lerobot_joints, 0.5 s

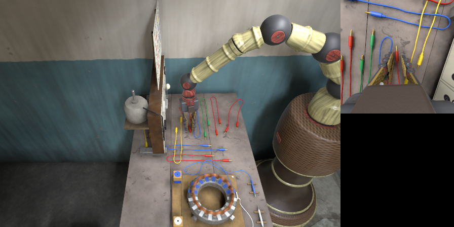R joints 6 39 24 73 14 48 -118, 700 -21 24, -4 18 -98, 98 22 0, 23. Torso joints 231. Base. Camera 764 782 984, 3 -68 -73, -100 -1 -3
{"j1.pos": 6.1, "j2.pos": 38.6, "j3.pos": 23.6, "j4.pos": 73.1, "j5.pos": 13.5, "j6.pos": 48.5, "j7.pos": -118.0, "grip.pos": 17, "t1.pos": 231.4, "forward.pos": 0.0, "left.pos": 0.0, "turn_left.pos": 0.0}

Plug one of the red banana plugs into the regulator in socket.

{"j1.pos": 6.0, "j2.pos": 39.3, "j3.pos": 23.7, "j4.pos": 72.5, "j5.pos": 13.6, "j6.pos": 48.2, "j7.pos": -118.1, "grip.pos": 17, "t1.pos": 231.2, "forward.pos": 0.1, "left.pos": 0.0, "turn_left.pos": 0.0}
